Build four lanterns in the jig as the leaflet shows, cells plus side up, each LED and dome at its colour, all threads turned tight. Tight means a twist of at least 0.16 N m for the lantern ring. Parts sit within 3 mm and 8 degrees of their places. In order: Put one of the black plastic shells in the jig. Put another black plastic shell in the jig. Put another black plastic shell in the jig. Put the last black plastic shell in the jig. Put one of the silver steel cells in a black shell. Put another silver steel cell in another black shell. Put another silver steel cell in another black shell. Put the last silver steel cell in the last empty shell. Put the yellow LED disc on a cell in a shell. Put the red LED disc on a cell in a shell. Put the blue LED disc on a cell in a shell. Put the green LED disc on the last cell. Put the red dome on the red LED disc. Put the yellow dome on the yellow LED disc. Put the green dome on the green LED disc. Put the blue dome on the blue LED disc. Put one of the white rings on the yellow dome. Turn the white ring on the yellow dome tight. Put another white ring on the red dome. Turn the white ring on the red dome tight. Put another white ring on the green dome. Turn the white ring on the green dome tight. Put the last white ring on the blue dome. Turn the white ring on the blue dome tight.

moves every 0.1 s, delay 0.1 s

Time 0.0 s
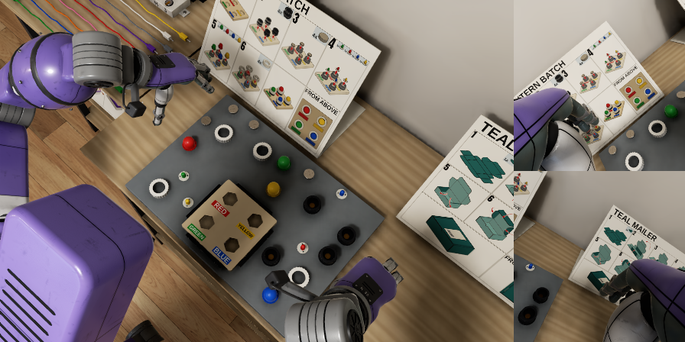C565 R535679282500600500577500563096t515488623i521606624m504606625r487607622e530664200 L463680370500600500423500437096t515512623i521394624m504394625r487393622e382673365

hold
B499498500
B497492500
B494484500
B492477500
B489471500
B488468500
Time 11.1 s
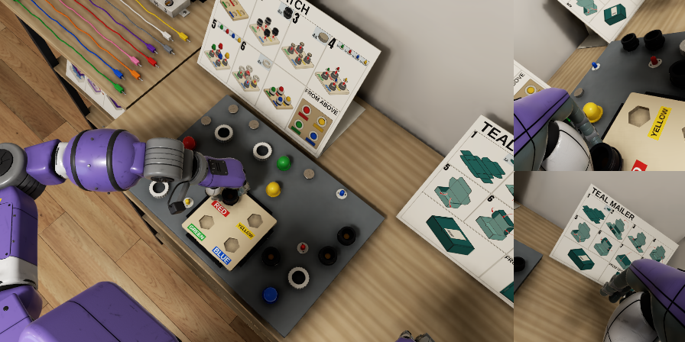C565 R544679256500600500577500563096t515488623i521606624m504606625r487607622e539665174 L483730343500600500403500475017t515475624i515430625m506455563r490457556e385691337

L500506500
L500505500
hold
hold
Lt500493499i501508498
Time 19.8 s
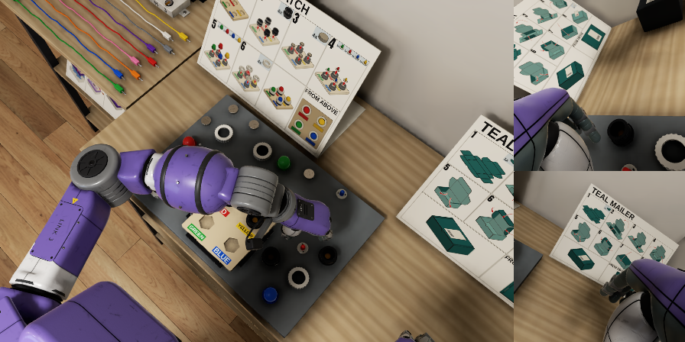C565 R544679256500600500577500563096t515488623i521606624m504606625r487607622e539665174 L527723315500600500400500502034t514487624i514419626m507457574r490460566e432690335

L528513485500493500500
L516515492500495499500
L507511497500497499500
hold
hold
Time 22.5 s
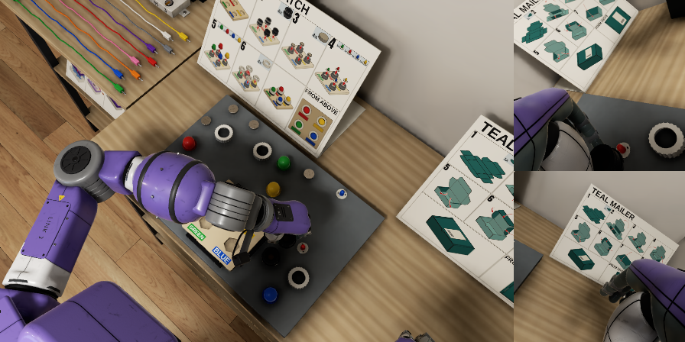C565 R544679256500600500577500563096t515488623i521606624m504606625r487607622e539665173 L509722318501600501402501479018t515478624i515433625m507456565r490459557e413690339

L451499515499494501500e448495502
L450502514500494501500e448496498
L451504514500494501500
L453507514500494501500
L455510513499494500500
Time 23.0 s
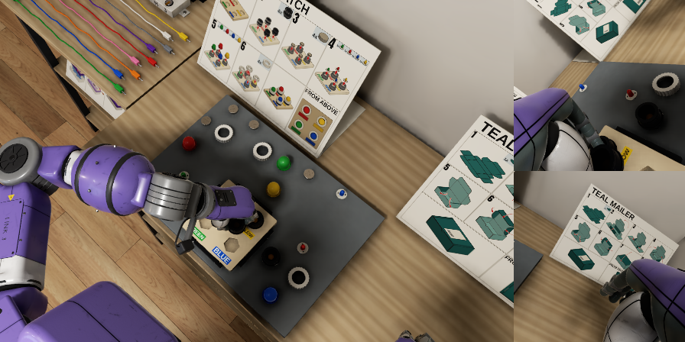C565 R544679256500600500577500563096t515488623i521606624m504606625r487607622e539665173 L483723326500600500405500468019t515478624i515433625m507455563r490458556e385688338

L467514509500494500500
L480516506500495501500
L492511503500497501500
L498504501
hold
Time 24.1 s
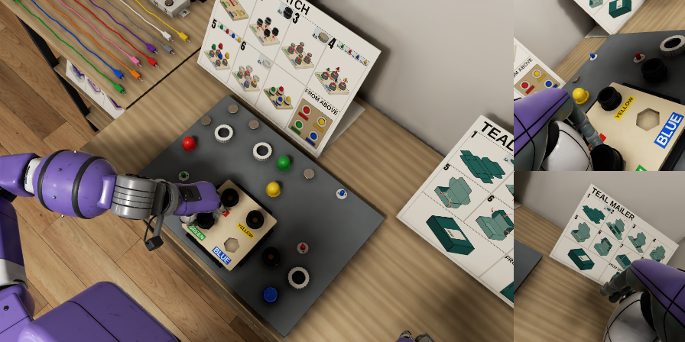C565 R544679256500600500577500563096t515488623i521606624m504606625r487607622e539665173 L471730330500600500408500460019t515478624i515433625m507455563r490458556e374689334

L500506500
L500506499
L500505500
hold
hold
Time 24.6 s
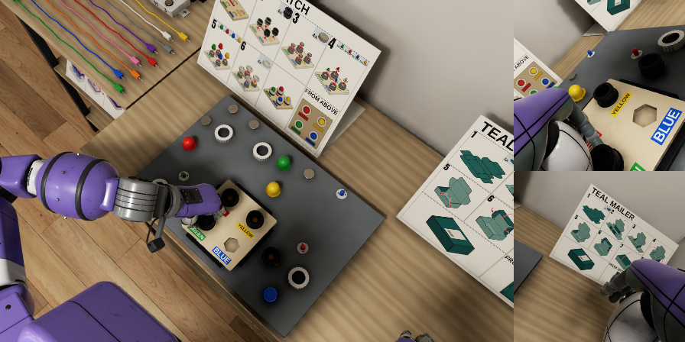C565 R544679256500600500577500563096t515488623i521606624m504606625r487607622e539665173 L471733330500600500408500460019t515478624i515433625m507455563r490458556e374689334

Lt501489498i501511497r500499499
Lt500495499i500505499
L499499500t500501500i501500500r500501500
Li501499500r500501501
Lt500502500i500499500
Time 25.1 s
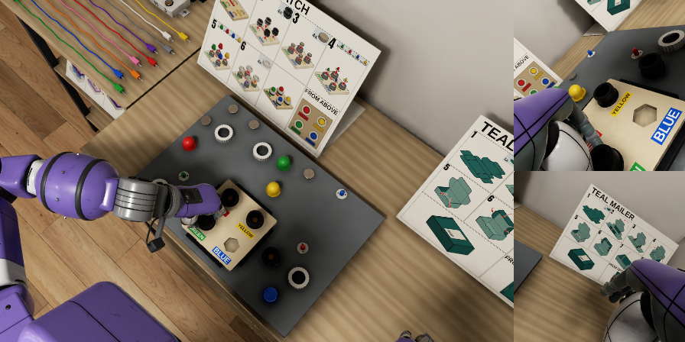C565 R544679256500600500577500563096t515488623i521606624m504606625r487607622e539665173 L471732330500600500408500460021t515479624i516432626m507455563r490458556e374689334

Lt500502500i500498500
Lt500503500i500497500
L500499500t500508500i500489500m500501504r500501504
L501496500m500501507r500501505
L505488498500502500500t500503500m500501507r500502506
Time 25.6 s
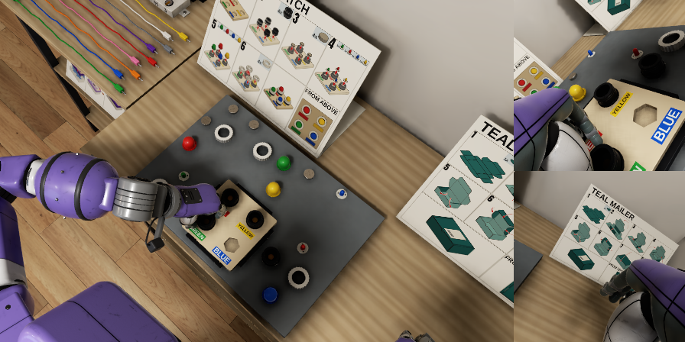C565 R544679256500600500577500563096t515488623i521606624m504606625r487607622e539665173 L471732330500600500408500460033t515486624i515422626m507456567r490459560e374689334

L511481494500504500500m499500506r500501505
L525482486500506500500r500500504
L538488478500507500500m500500503e546499513
L546494475500507500500r500500501
L547497474500508500500
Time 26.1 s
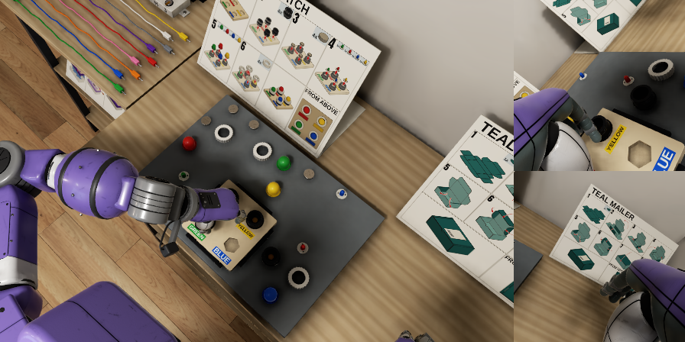C565 R544679256500600500577500563096t515488623i521606624m504606625r487607622e539664173 L485725322500600500405500470033t515486624i515420626m506457574r490460566e392689339

L546501474500508500500
L543504475500508500500
L533508481500507499500
L522511487500506499500
L510508494
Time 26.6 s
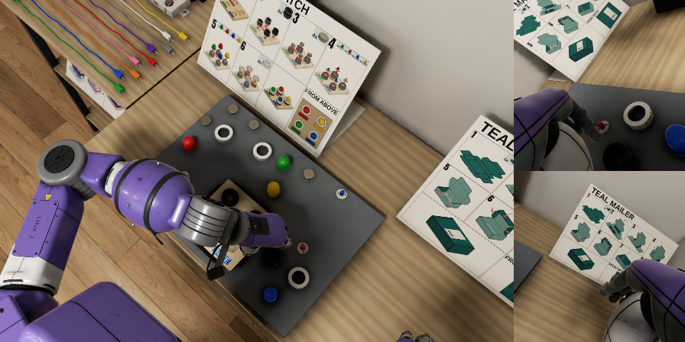C565 R544679256500600500577500563096t515488623i521606624m504606625r487607622e539664173 L505727311499600500401499483033t515486624i515420626m506457574r490460566e414692339

L503503498
L500501500
hold
hold
hold
L500504500t500495500i500505499
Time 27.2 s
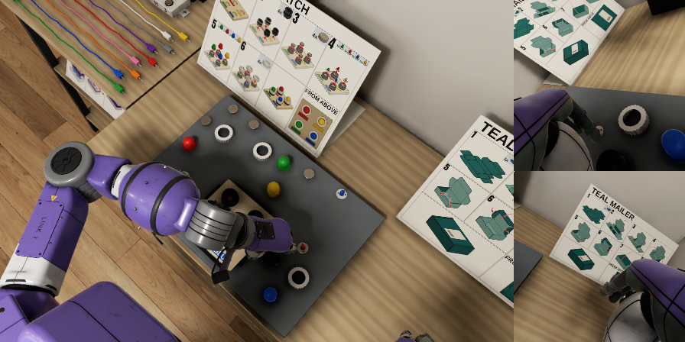C565 R544679256500600500577500563096t515488623i521606624m504606625r487607622e539664173 L505728310500600500401500484033t515486624i515420626m506457574r490460566e414693339

L500508500
L500511501t500495500i500505500
L501511501t500496500i500504500
L500509500t500497500i500504500
L500505500t500497500i500504500
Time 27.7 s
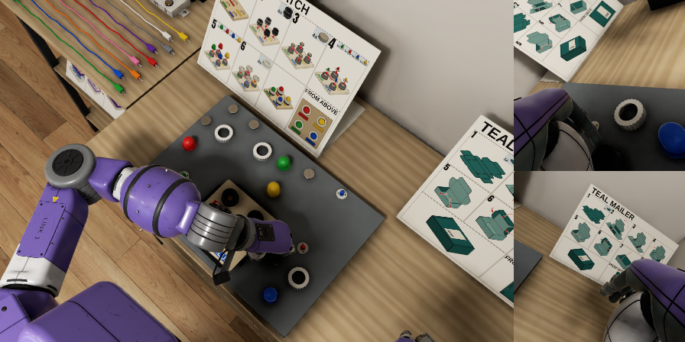C565 R544679256500600500577500563096t515488623i521606624m504606625r487607622e539664173 L505733310500600500401500484023t515480624i515427625m506457574r490460566e414695339

Lt500496500i500504500
Li500504500
Lt500501500i500501500
Lt500497499i500503499
L500499500500501500500t500492498i500507498m500500497r500500498e499495501
L496491501500506500500t501488498i501510498r500500497
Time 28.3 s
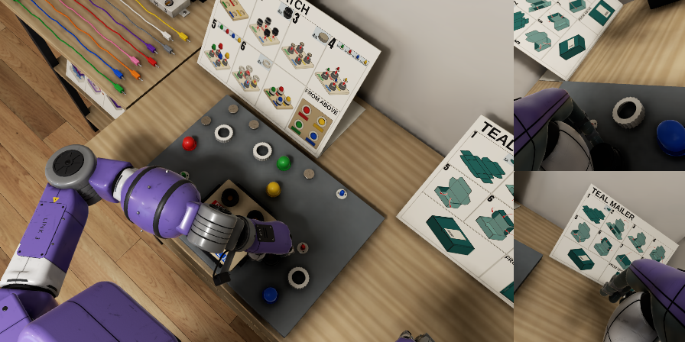C565 R544679256500600500577500563096t515488623i521606624m504606625r487607622e539665173 L505734310500600500401500484019t515478624i515430625m507457574r490460566e414695339

L491483502500511500500m500500497r500500497
L479482506500515500500i501510498m500500497r500500497
L468487509499518500500i501511498m500500497r500500497
L462492512499519500500m500500497r500500497
L462498512500519500500m500500497r500499497
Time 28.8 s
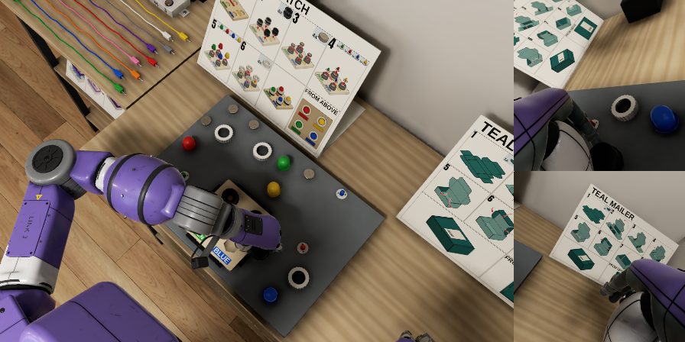C565 R544679256500600500577500563096t515488623i521606624m504606625r487607622e539665173 L496727313500600500400500508018t515476624i515431625m507457569r490460561e399691340

L471505509500517500500
L481509505499514500500m500500497r500499498
L491507502499508501500
L497503501500503501500m500499498r500499498
hold
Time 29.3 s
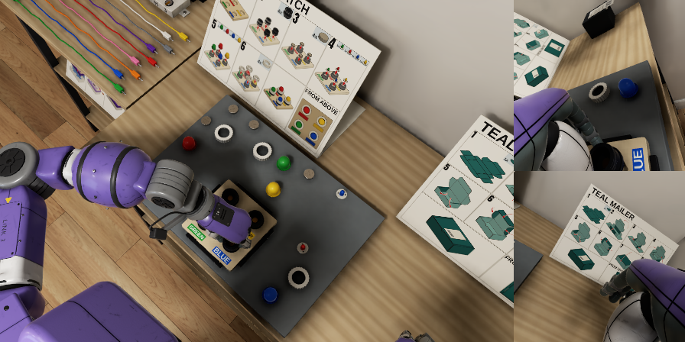C565 R544679256500600500577500563096t515488623i521606624m504606625r487607622e539665173 L485729316500600500405500530018t515476624i515431625m507457565r490458557e390692339

hold
Lm500499499r500499499
L500502501500499500500
L500503501500498500500
L500505500
L500506500
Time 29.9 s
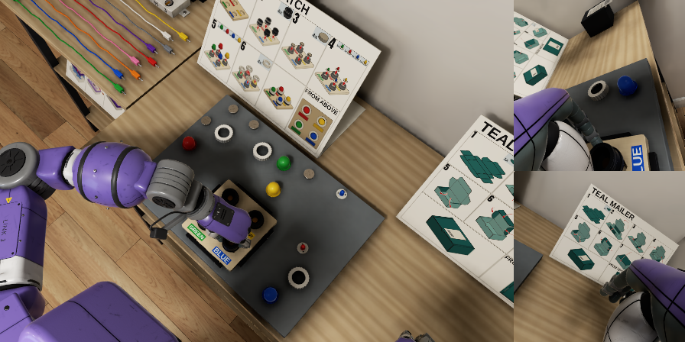C565 R544679256500600500577500563096t515488623i521606624m504606625r487607622e539665173 L485730317500600500404500529019t515476624i515431625m507455563r490457555e390692338

L500506500
L500505500
L500505500
hold
hold
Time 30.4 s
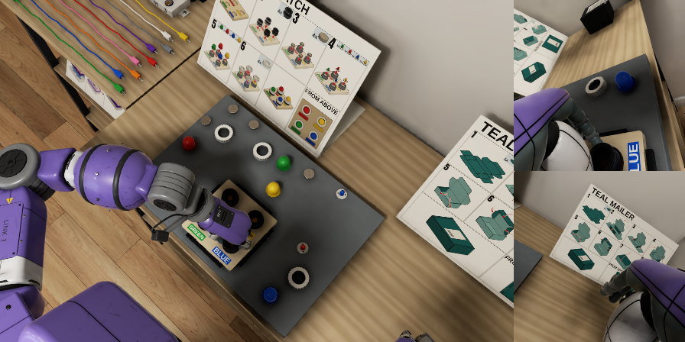C565 R544679256500600500577500563096t515488623i521606624m504606625r487607622e539665174 L485733317500600500404500529019t515476624i515431625m507455563r490457555e390693338

L500500500t500491498i501509498
Lt500496499i501504499
L500499500t500501500i500499500
hold
Lt500501500i500499500
Lt500502500i500498500
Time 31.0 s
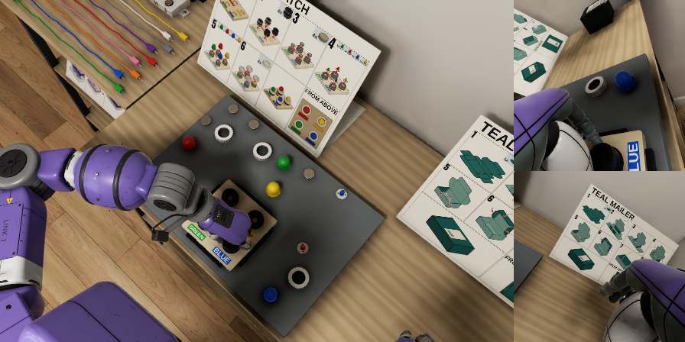C565 R544679256500600500577500563096t515488623i521606624m504606625r487607622e539665174 L485732317500600500404500529021t515478624i515429625m507455563r490457555e390693338

L500499500t500504500i500496500
L500497500m500500501r500500501
L500493500t500502500m500501505r500502505
L500490500i500499500m500502507r500501505
L500488500m500501507r500501505
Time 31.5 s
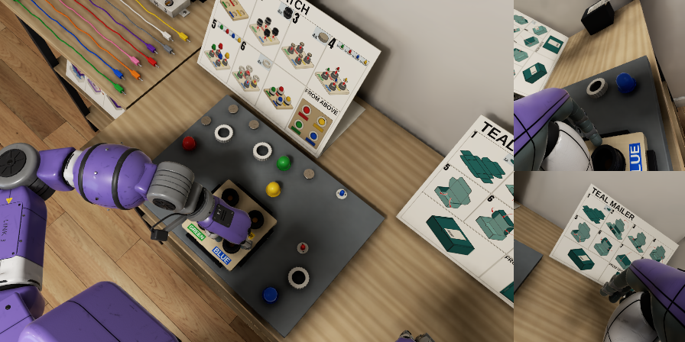C565 R544679256500600500577500563096t515488623i521606624m504606625r487607622e539665173 L485730317500600500404500529026t515482624i515425625m507456568r490458559e390692338

L500488500m500500506r500501505
L500492500r500501505
hold
Lr500501502
hold
Li500499500
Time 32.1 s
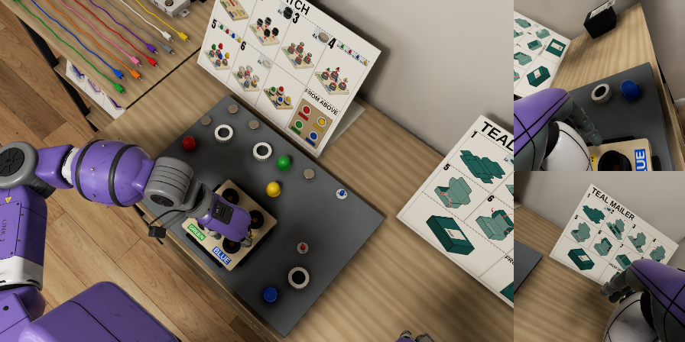C565 R544679256500600500577500563096t515488623i521606624m504606625r487607622e539665173 L485727317500600500404500529027t515482624i515425625m507456574r490460566e390692339

Lt500503501i500495501
Lt500512502i500485502
Lt500522501i500477500
Lt500525498i500477497
Lt500518497
hold
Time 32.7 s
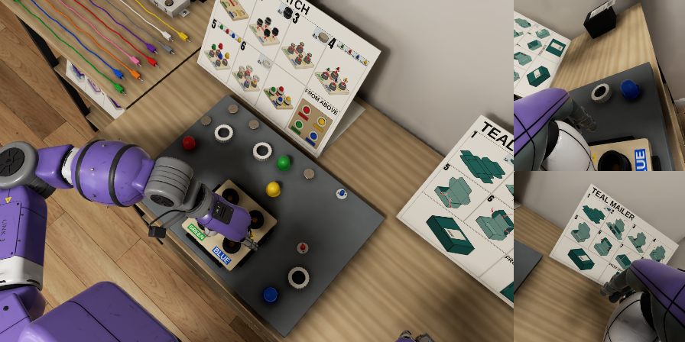C565 R544679256500600500577500563096t515488623i521606624m504606625r487607622e539665173 L485727317500600500404500529068t515509624i515396624m507456574r490460566e390692339

hold
hold
L500494509500496500500t500498501i500503501
L500488519500491500500t500492502i500508502e496491500
L500488532500489500500t500487501i500512501
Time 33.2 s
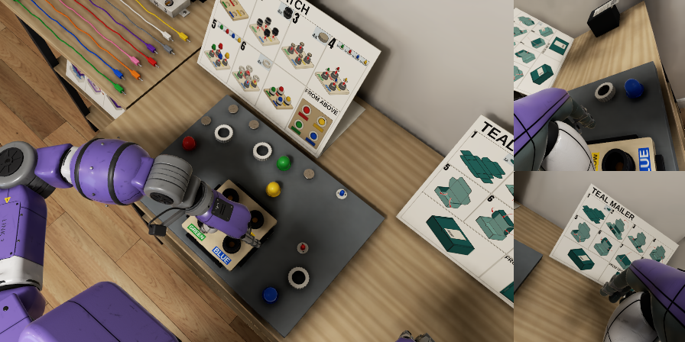C565 R544679256500600500577500563096t515488623i521606624m504606625r487607622e539665174 L485724320500600500403500523068t515510624i515399625m507456574r490460566e390690339

L499490541500489500500t500487501i500513498
L499493546500490500500i500510493
L499495549500489500500i500511486
L499498549500489500500t500499497i501511485
L499499550501489500500t501495493i502510490
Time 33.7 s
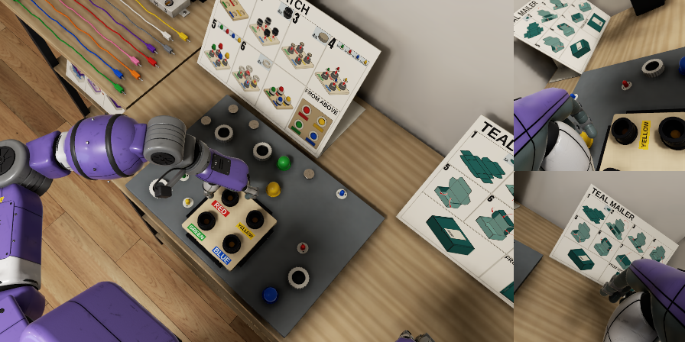C565 R544679256500600500577500563096t515488623i521606624m504606625r487607622e539665174 L484721344500600499400500504043t515496625i515421612m507456574r490460566e389689338

L500500550501489500500t501490485i501503496
L500500549501489500500t500490484i500502499
L499502548501489500500t500490489i500501500e511497502
L499503549501489500500t499501503i500503500
L500504549501490500500t500499503i501505499m500500498r500499498
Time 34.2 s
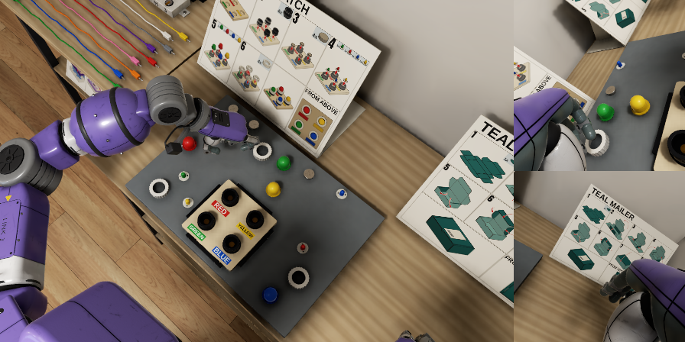C565 R544679256500600500577500563096t515488623i521606624m504606625r487607622e539664173 L484721370500600499401500484027t516483609i516427608m507456574r490460566e394689339

L500506549501490500500t500499497i500500499m500500501r500499500
L499507549501489500500t501498494i500498500
L499509548501489500500t500500496r500500501
L500513545501489500500t500499499i500500501
L500517542501489500500t500497500i500503500m500500499r500500499
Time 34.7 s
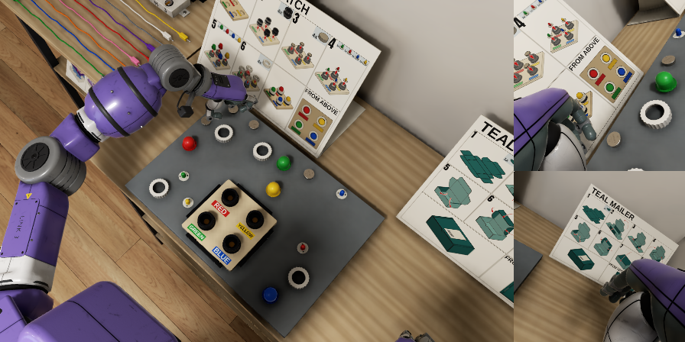C565 R544679256500600500577500563096t515488623i521606624m504606625r487607622e539664173 L483726395500600499406500466026t516482606i517427608m507456574r490459566e407689340

L500518530501490500500t500498500i499500500m499500500r500501500
L500519518501491500500i500499500
L501517508501494500500
L501516502
L501512500
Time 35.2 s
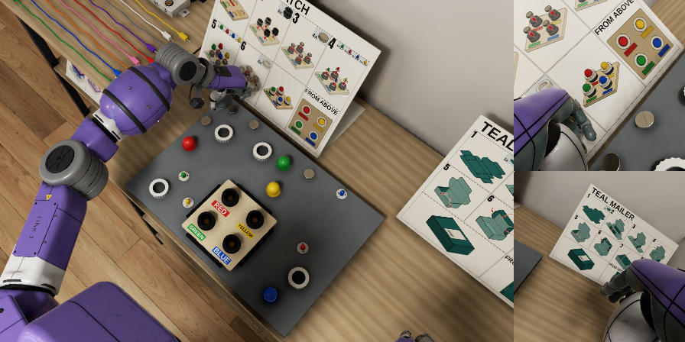C565 R544679256500600500577500563096t515488623i521606624m504606625r487607622e539664173 L483735404500600499411500454024t516480606i517427608m506456574r490460566e413692339

L500510500
L500506500
hold
L500500500
hold
L500500500t500498500i500503500
L500503500t501496500i501505500
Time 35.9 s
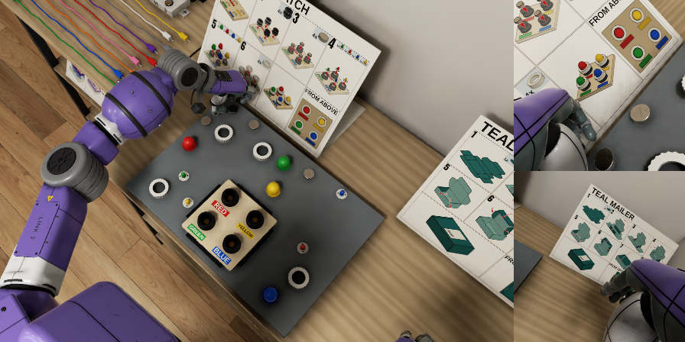C565 R544679256500600500577500563096t515488623i521606624m504606625r487607622e539665173 L483738404500600499411500454024t516480606i517427608m506456574r490460566e413693339

L501506501t501495500
L501508501i501505500
L501508500i500505500
L500506500t500498500i500505500
L500503500t500498500i500505500
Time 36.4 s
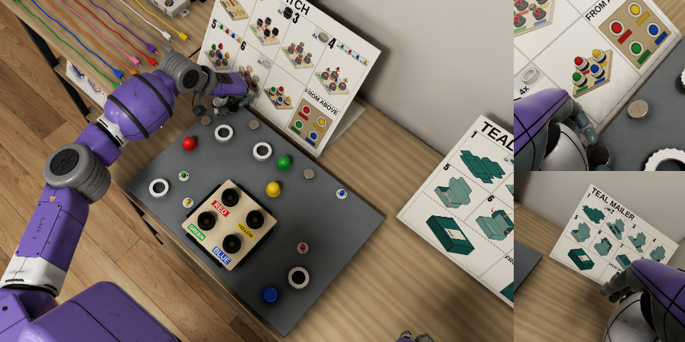C565 R544679256500600500577500563096t515488623i521606624m504606625r487607622e539665173 L484741404500600499411500454014t517474606i518435608m506456574r490460566e414695339

Lt501497500i501505500e498496500
Lt500501500i500501500
L499501500t500498499i500502499m501500499r500499499
Lt500497498i500503498m501500497r500500497
L500499499t500496498i500504498
